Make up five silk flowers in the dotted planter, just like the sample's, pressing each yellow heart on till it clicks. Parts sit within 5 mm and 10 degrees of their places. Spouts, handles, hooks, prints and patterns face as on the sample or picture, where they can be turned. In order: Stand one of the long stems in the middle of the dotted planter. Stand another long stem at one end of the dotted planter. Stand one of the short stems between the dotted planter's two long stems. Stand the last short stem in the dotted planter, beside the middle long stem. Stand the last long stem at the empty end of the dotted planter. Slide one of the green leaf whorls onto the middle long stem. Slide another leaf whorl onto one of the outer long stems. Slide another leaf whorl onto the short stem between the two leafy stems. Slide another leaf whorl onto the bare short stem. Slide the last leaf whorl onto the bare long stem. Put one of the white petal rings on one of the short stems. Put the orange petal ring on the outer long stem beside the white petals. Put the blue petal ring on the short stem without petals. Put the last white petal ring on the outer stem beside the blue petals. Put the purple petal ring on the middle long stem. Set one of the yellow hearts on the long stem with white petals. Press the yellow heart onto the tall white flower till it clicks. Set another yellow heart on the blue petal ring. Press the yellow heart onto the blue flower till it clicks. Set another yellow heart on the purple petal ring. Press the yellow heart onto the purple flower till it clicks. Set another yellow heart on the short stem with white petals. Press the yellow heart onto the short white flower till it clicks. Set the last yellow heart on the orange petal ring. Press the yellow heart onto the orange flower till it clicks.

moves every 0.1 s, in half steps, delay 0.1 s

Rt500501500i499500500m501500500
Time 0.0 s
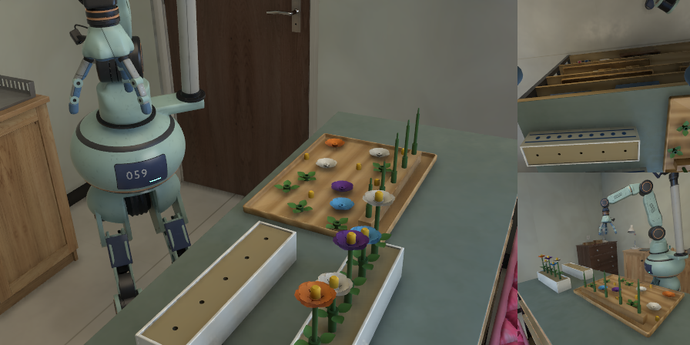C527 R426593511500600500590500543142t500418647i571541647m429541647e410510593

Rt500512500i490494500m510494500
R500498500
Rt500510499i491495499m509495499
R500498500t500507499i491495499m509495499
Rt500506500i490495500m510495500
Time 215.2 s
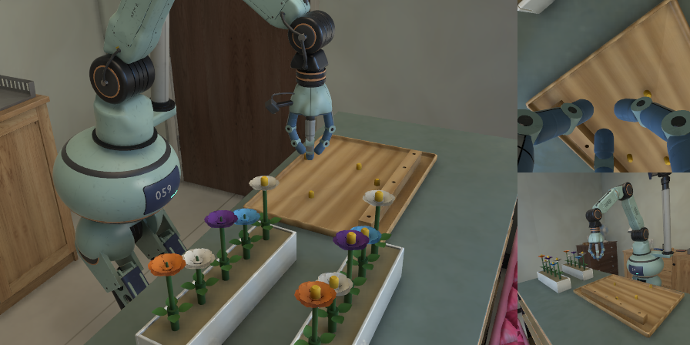C527 R524629524499600499508501600022t500481647i517510647m483510647e457522557

R551538583502508498500
R551538583500508500500
R551540583500506500500
R553540583502506498500
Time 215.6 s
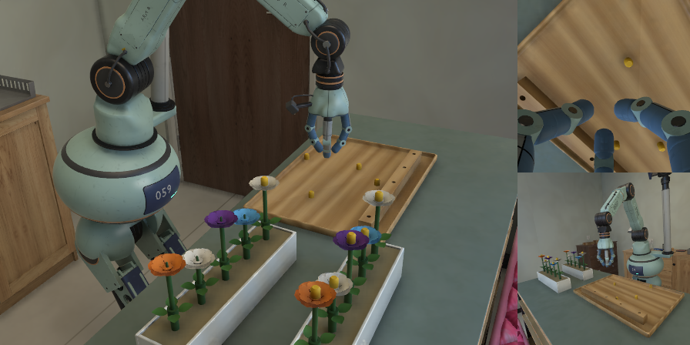C527 R536637542499600499514501599022t500481647i516510647m483510647e465526562

R553540581502506498500
R551540581500508500500
R551540581500508500500
R551542583502506500500
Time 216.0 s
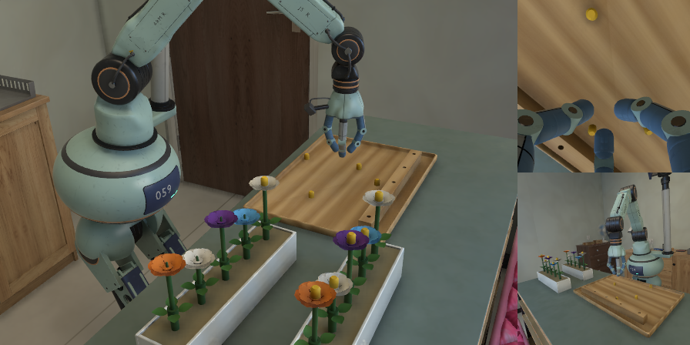C527 R547646560499600499519501598022t500481647i516510647m483510647e475533568

R551544581502506498500
R549544577500506498500
R539542565
R529538548502502500500
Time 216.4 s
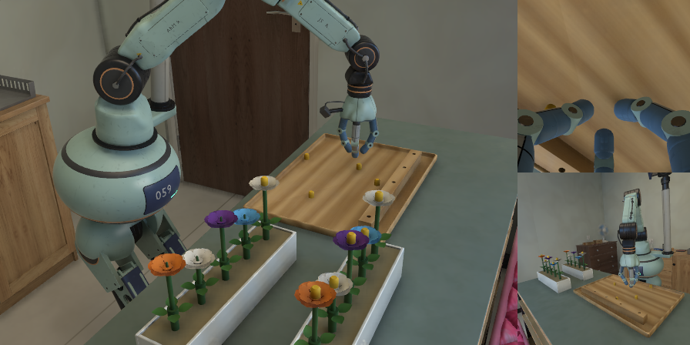C527 R558656578499600499524501597022t500481647i516510647m483510647e486543575

R516524526
hold
R500502500500500498500
hold
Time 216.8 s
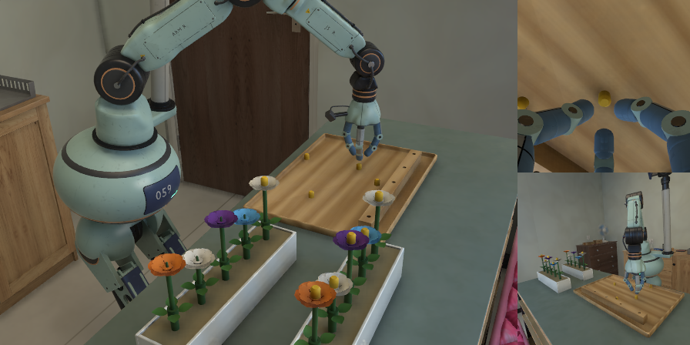C527 R561660583499600500524500597022t500481647i516510647m483510647e490548578

R500500500
R500504500
R498510500
R498522500
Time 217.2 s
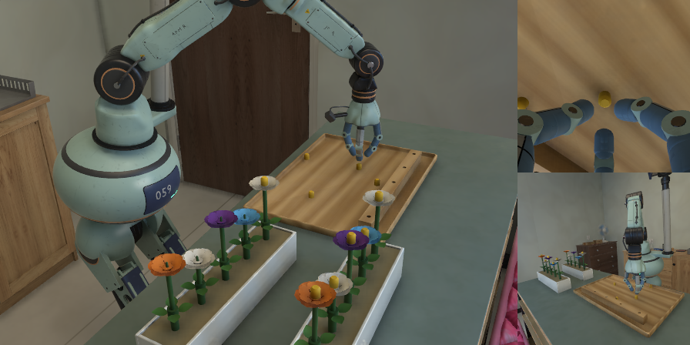C527 R561661583500600500524500597022t500481647i516510647m483510647e490548578

R500532500
R500532500
R500524500
R500514500
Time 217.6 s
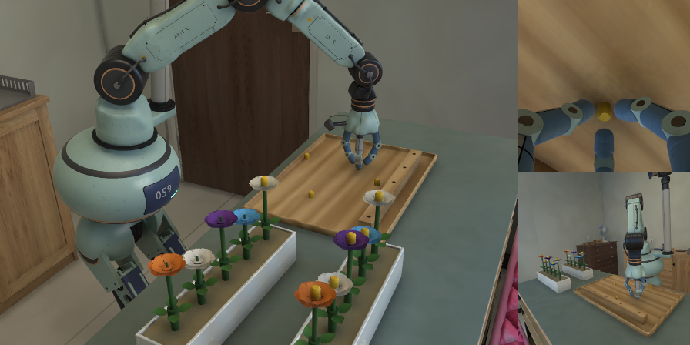C527 R561667583500600500524500597022t500481647i516510647m483510647e492551578

hold
hold
R500500500t500505500i495497500m505497500
hold
Rt500505500i495497500m505497500
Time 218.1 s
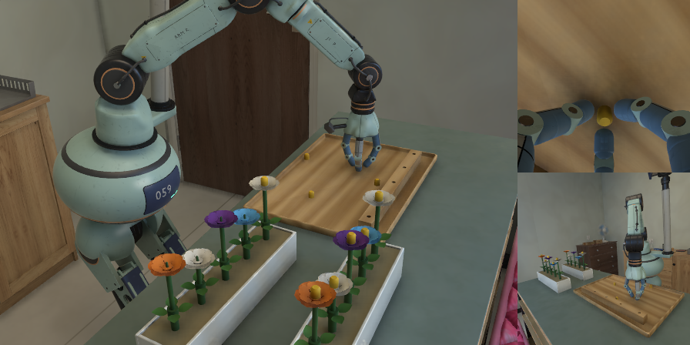C527 R561668583500600500524500597020t500482647i516509647m484510647e492552578

Rt500505500i495497499m506496499
Rt500505500i495497499m506496499
Rt500503498i495497497m505497497
R498494500t500503497i494497496m506496496
